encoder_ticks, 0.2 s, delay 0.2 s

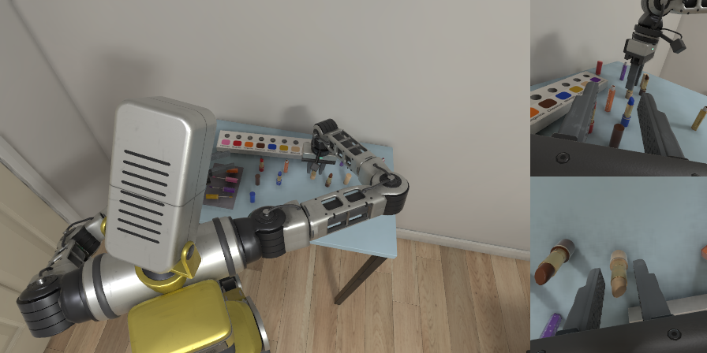R joints 66 95 -81 101 -91 75 -148, 324 -511 49, 0 0 -100, 44 90 0, 30. L joints 46 8 -68 86 -60 26 -73, 393 -223 149, -2 -100 0, -100 2 0, 40. Torso joints 354. Base. Camera -216 -89 999, 50 -22 -84, -35 -94 3
2796,3131,1129,3196,1016,2899,368,30,2574,2134,1269,3022,1365,2341,1217,40,354,0,0,2048

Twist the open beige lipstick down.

2797,3130,1131,3197,1016,2903,370,11,2574,2134,1269,3022,1365,2341,1217,40,354,0,0,2048
